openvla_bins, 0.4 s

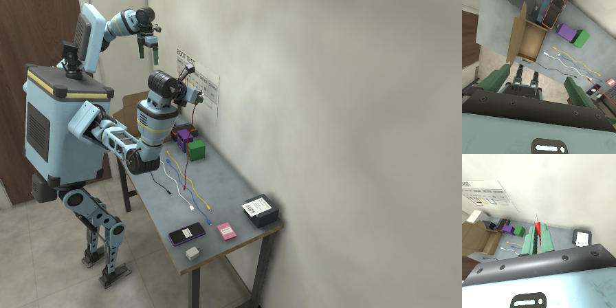R -121 -204 1144, 43 6 90, 83 37 -42, 9. L -420 -485 1580, -7 82 57, 73 44 -53, 110. Base. Camera 1907, 7 -82 -57

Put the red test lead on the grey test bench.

120 130 124 129 120 123 0 128 128 128 128 128 128 255 128 128 128
